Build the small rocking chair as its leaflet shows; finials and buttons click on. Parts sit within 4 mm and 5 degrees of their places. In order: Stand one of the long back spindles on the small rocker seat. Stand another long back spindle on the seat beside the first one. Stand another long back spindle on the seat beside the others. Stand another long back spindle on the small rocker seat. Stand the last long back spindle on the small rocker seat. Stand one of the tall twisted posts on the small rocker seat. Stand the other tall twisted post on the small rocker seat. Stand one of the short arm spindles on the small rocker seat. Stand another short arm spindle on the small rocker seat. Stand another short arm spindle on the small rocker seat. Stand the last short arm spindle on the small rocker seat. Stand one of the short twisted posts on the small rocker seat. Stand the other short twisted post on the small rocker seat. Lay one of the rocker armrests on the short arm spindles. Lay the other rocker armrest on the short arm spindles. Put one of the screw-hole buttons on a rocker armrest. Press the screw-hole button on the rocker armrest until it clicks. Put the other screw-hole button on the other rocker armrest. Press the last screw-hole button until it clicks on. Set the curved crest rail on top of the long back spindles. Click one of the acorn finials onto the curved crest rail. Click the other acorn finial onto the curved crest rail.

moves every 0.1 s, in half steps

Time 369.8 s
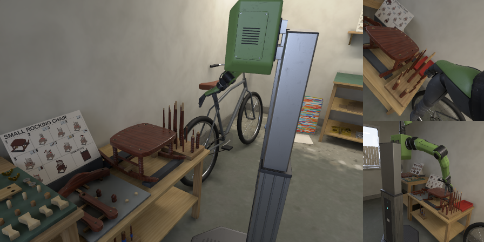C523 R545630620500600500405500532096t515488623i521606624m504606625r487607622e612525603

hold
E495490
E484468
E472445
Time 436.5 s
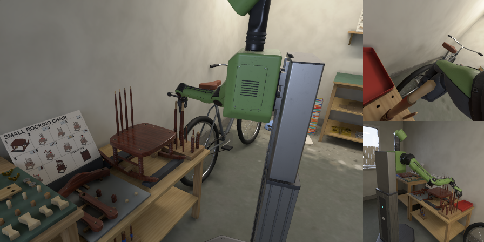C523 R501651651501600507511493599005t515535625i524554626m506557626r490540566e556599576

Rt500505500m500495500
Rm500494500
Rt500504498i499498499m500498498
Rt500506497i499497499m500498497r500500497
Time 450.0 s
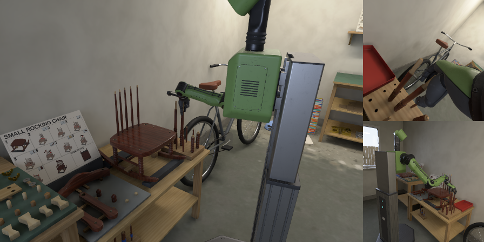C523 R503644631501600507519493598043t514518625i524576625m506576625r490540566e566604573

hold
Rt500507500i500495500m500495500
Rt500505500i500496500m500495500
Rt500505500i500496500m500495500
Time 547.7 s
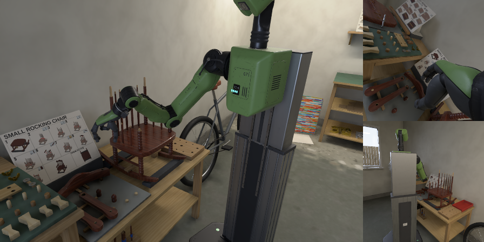C523 R423621482496600509400496503057t514511625i524582626m506583625r490541565e489612528

hold
hold
hold
hold
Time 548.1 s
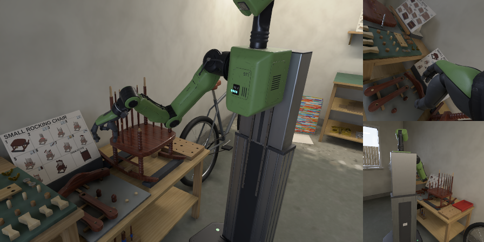C523 R423621483496600509400496504057t514511625i524582626m506583625r490541565e489612528

hold
hold
hold
R500502500
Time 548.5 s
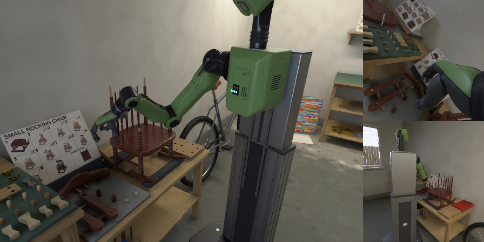C523 R423621483496600509400496504057t514511625i524582626m506583625r490541565e489612528

R500510500e500510500
R500526500e500526500
R500540500e500538500
R500550500e504544501
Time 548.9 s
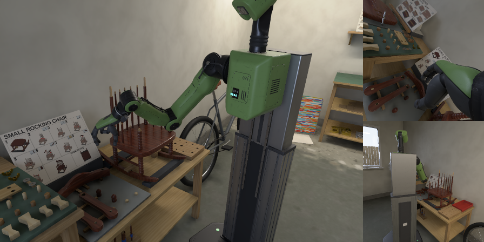C523 R423626483496600509400496504057t514511625i524582626m506583625r490541565e489616528

R501548498e504544501
R501544498e502542501
R501540498e500542500
R500540500e500542500
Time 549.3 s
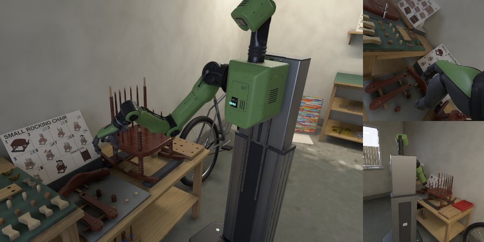C523 R423636483496600509400496504057t514511625i524582626m506583625r490541565e490626528

R500540500e500542500
R500540500e500542500
R501540498e498542499
R501530498e495540496
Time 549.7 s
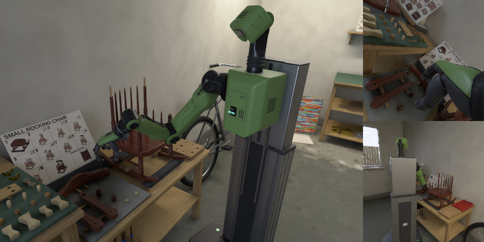C523 R423645483496600509400496504057t514511625i524582626m506583625r490541565e489635528

R500516500e495524496
hold
hold
hold
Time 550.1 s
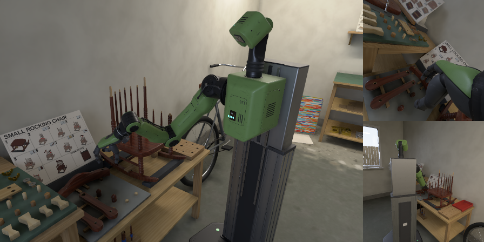C523 R423647483496600509400496504057t514511625i524582626m506583625r490541565e489638528

hold
R500516494506486502500
R497532487510472503500
R496540484513466504500
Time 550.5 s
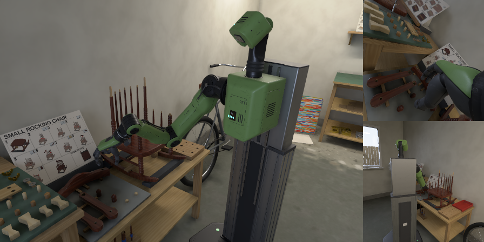C523 R422650482494599512400495494057t514511625i524582626m506583625r490541565e491639528

R497542482513464506500
R497542482513464506500
R496542484515466506500
R496544484515466506500
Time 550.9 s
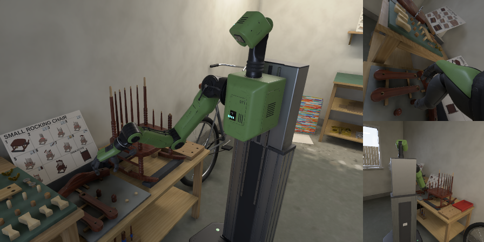C523 R421659479486597520406493467057t514511625i524582626m506583625r490541565e495642529

R498544483514464508500
R498546485514464508500
R496546484516466509500
R495548486516468509500
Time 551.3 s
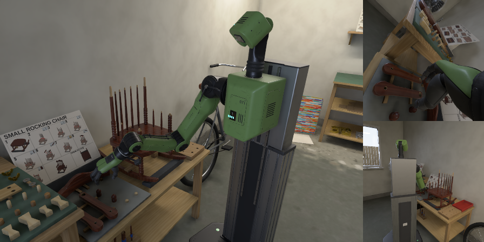C523 R420669476475593526418494443057t514511625i524582626m506583625r490541565e500645528

R495550488516468509500
R493556490516468511500
R490562491518468511500
R483574493518470511500
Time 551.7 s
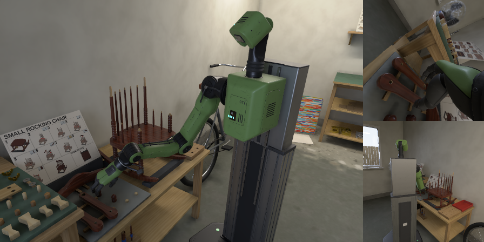C523 R417681474461587530434497425057t514511625i524582626m506583625r490541565e504647527

R478582498516474511500
R478572504510482509500
R481554507505492505500
R490530506
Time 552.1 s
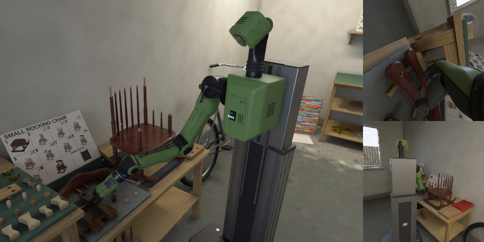C523 R412695474452582531446500416057t514511625i524582626m506583625r490541565e505647525

R498510501
hold
hold
R500500500500500500500
R498504499
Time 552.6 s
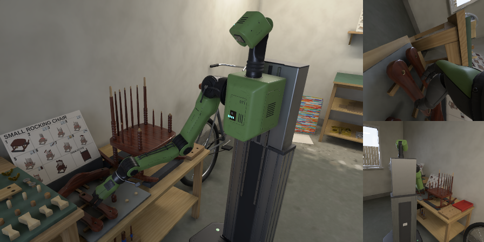C523 R412697475452582531446500416057t514511625i524582626m506583625r490541565e505647524

R493520504
R485536510
R480544513
R480540511499500502500
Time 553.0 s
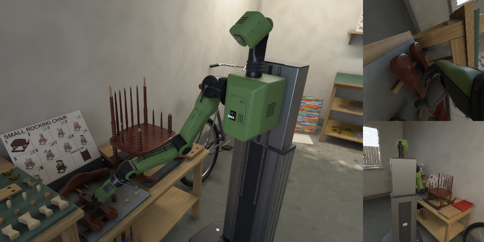C523 R409703476452582532445500416057t514511625i524582626m506583625r490541565e503647523

R490526506
R498508501
hold
Rt501506500i500497500m500496500
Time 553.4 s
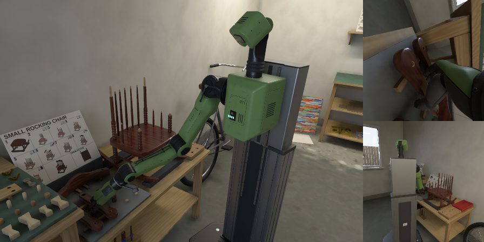C523 R408707477451582531445500416057t514511625i524582626m506583625r490541565e502646521

Rt501507500i500496500m500495500
Ri500495500m500495500
Rt500504500i500494500m500495500
Rt500504500i500493500m500495500
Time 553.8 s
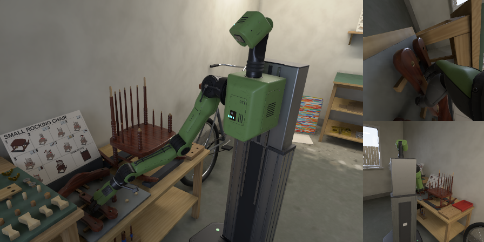C523 R408707477451582531445500416043t515518625i524576626m506576625r490541565e502646522

Rt500504500i500493500m500495500
Rt500504500i500492500m500495500
Rt500504500i500492500m500495500
Rt500505500i500492499m500495500
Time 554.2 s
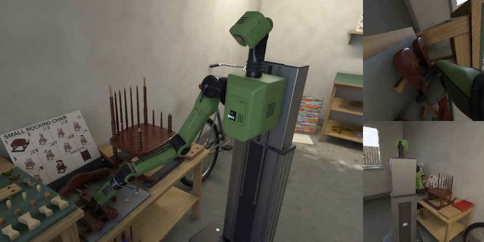C523 R408707477451582531445500416032t515521625i524568626m506570625r490541565e502646522

Rt500500499i499498499m500495500
Rm500495500
Rt500508499i499494499m500498499
Rt501521496i499489497m500495497r500500498
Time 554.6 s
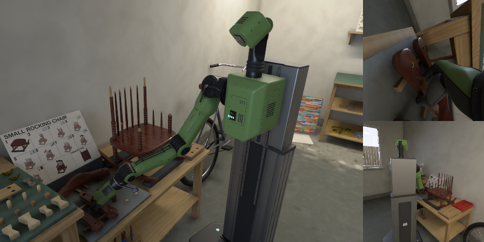C523 R408707477451582531445500416031t515521625i524566626m506567625r490541565e502646522

Rt502531492i498485496m500490496r500500497
Rt503532490i498483495m500488495
Rm500487495r500500497
Rr500500497
Rt503530490m499487495
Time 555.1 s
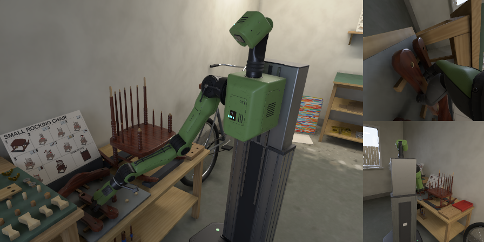C523 R408707477451582531445500416029t515523625i525566626m507567625r490541561e502646522

Rr500500497
R500496500
R500474500502500501500r500501497
R501446498
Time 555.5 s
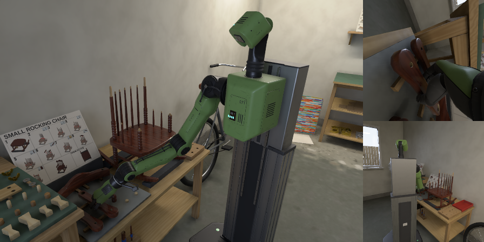C523 R408703477451581532445500416029t515523625i525566626m506567625r490541557e502646522

R504424493501502502500
R510414488t504530490r499501499
R517406476502500501500
R523402461502496501500
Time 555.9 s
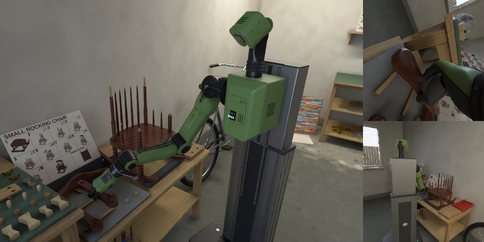C523 R410684473451580533445500416029t515523625i525566626m506567625r489543556e502646525

R528402450500494500500
R532406445501492498500
R535408441501490498500
R536410437501488498500
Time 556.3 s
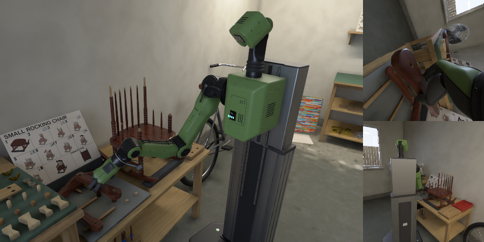C523 R416667463449581530450501414029t515523625i525566626m506567625r489543556e502647518

R538414438501486498500
R540414438501484498500
R540414438501482498500
R540414437502480499500
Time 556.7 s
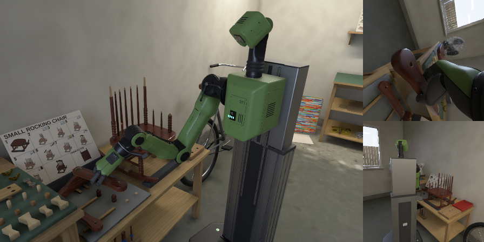C523 R426646448446581524462502407029t515523625i525566626m506567625r489543556e501645504

R542416437505476497500
R542414439507472498500
R542414439508470500500
R543418443510468501500
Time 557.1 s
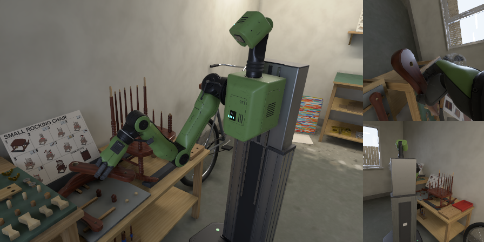C523 R434628435442580516482507402029t515523625i525566626m506567625r489543556e499639486

R536434454510472501500
R526452466508478500500
R516474481504488499500
hold
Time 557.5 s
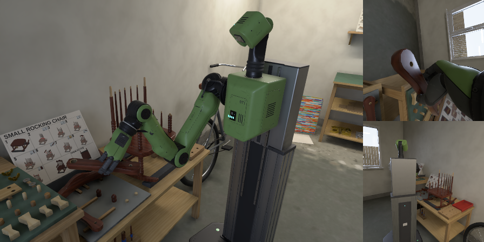C523 R439619429440579512496512401029t515523625i525566626m506567625r489543556e498633475

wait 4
R500500500
hold
R500500500
hold
hold
Rt504530490i496482494r500501500 B498500501
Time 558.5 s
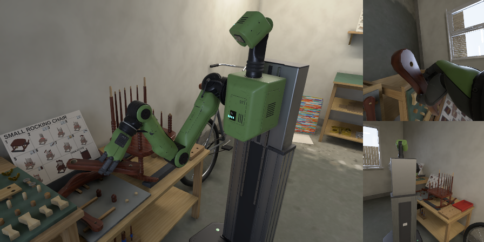C523 R439619429441579512496512401029t515523625i525566626m506567625r489543556e498633475

B492500504
B482500507
B472500511
B464500515
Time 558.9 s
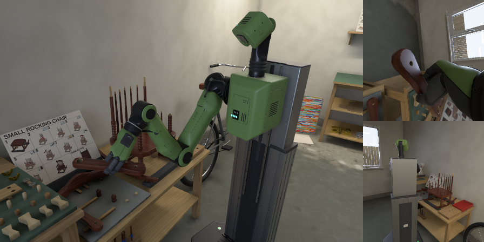C523 R445620430441580511497512401029t516523625i523567626m506567625r489544556e504633478

B456499519
B449499521
R503498499 B443499523
R504498501 B438499525
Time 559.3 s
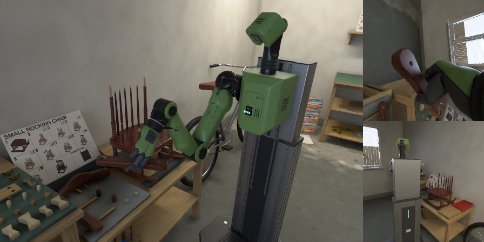C523 R465619437440580507504512401029t516523625i523567626m506567625r489544556e520633488

Rt502530490m500488495 B433498527
B431498528
B430498528
B430498528
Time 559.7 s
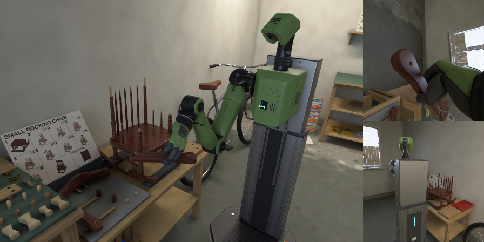C523 R492619447439579502512512401029t516523625i523567626m507567625r489544556e543633503

B431498528
B434498526
B438499524
B443499522
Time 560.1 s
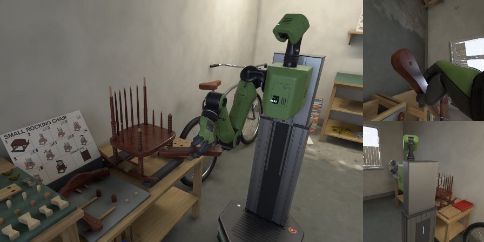C523 R517619460439579497520512403029t516523625i523567626m507567625r489544556e563633520

B449499521
B456499518
R498500499 B465499514
R498500499 B474500510
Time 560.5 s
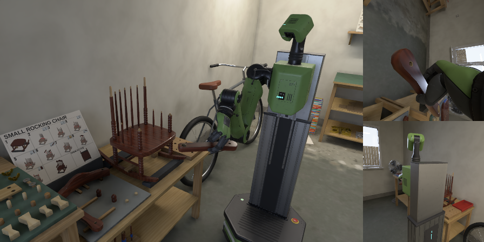C523 R533619470439579494525512404029t516523625i523567626m507567625r489544556e576633532

B482500506
hold
Rt501530490i498482494 B500500498
B505500488
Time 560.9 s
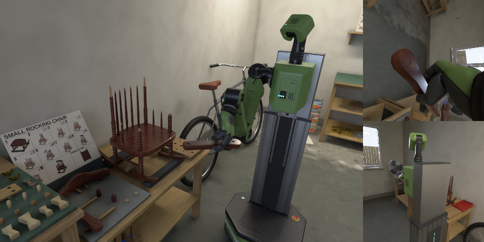C523 R537619473440579493526512404029t516523625i523567626m507567625r489544556e578633536

B508500477
B511499467
R498498503 B514499457
R499500502 B517499448
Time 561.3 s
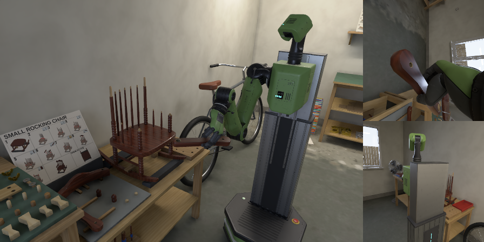C523 R524619481439579499517512402029t514523624i524566626m507568625r489544556e572633539

B520499441
B523498434
R499500502 B524498429
B525498425
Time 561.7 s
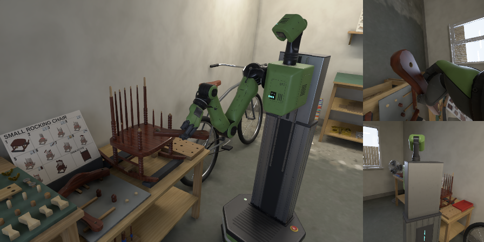C523 R501619500440579511497512401029t514523624i524566626m507568625r489544556e560633547

Rt504529490i498483494m499487495 B526498423
B527498421
B527498420
B526498421
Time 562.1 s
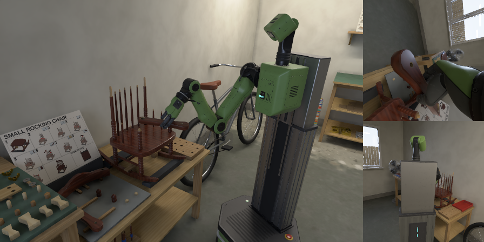C523 R482619524444579524477512404029t514523624i525566626m506567625r489544556e548633561

R500498502500500500500 B525498423
B524498428
B522498434
B520498441
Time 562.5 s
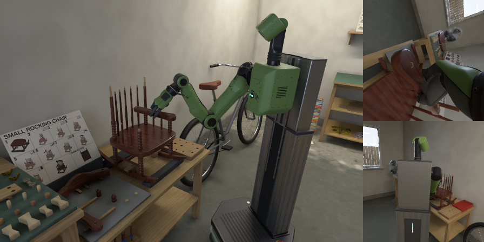C523 R466619559452579537453512412029t514523624i525566626m506567625r489544556e540633575

Rt505530490m499487495 B517499449
R502498500 B514499458
B511499466
R501498498 B508499475
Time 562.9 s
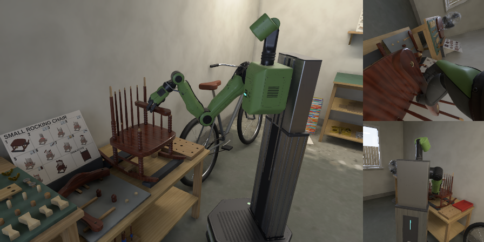C523 R461619578457579543442512419029t516523624i525566626m506567625r489544556e536633584

B504499486
R499498498
hold
R502498499
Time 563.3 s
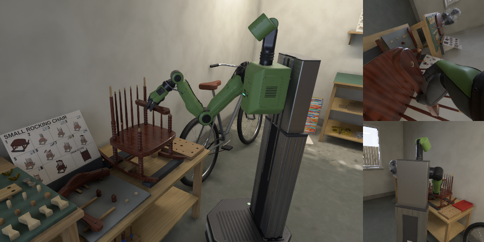C523 R460619581458579544441512420029t516523624i525566626m506567625r489544556e536633586

hold
hold
hold
hold
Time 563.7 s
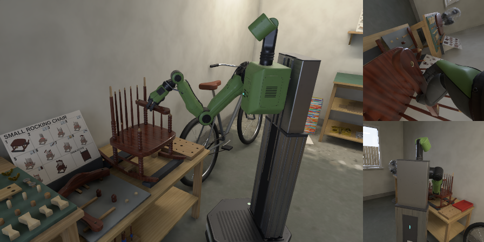C523 R461619581458579544440512421029t516523624i525566626m506567625r489544556e536633586

R489476485496498501500
R475452470494498502500
R467432458492498503500
R463424453491496503500
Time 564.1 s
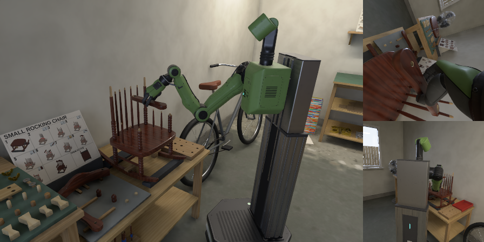C523 R455609574456581539442507419029t516523624i525566626m506567625r489544556e530626582

R460418450492496503500
R459416448492496503500
R461418448492496503500
R461420448495496504500
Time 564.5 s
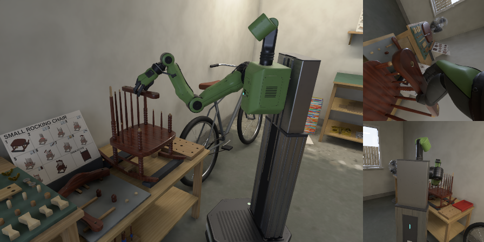C523 R446591563454582533444502417029t516523624i525566626m506567625r489544556e520610576

R458420447495496504500
R454424446497496503500
R449442450499496503500
R448464459
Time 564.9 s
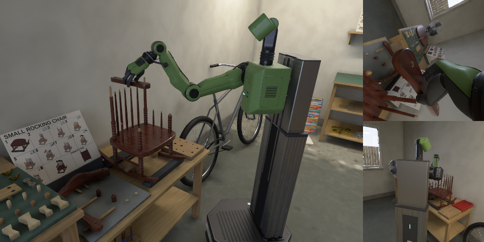C523 R435577553452582531446500416029t516523624i525566626m506567625r489544556e514592572

R456500477501498502500
R469524496503498501500
R484524503
hold
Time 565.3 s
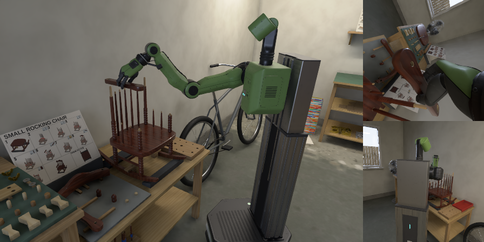C523 R429580551452582532447501415029t516523624i525566626m506567625r489544556e513588571

Rt502530491i497483495
hold
hold
hold
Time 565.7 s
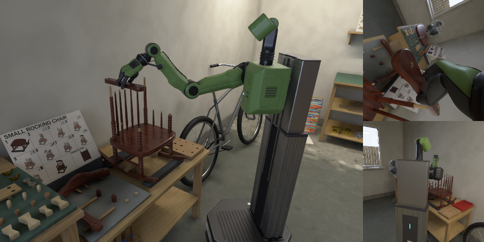C523 R430580551451581532447501415029t515523625i525566626m506567625r489544556e513588571

R502508499498500501500
R502516499
R501528497498500501500
R500534500
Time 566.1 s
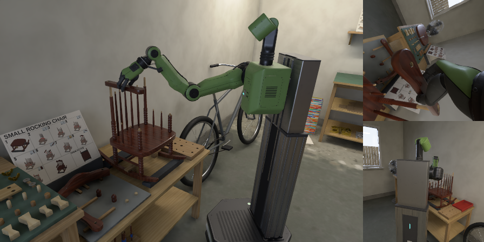C523 R430585551451582531447500415029t515523625i525566626m506567625r489544556e514592571

R500540500498500501500
R500540500
R502540499
R502540499
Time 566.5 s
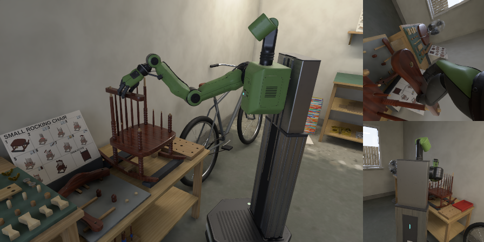C523 R430593551451582530447499415029t515523625i525566626m506567625r489544556e516599572

R502540499
R500534500499500503500
R500520500
R500506500500500500500
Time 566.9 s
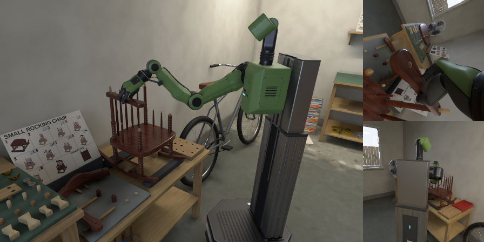C523 R430599551450581529447498415029t515523625i525566626m506567625r489544556e519604572

hold
hold
hold
R502480499
R502462499
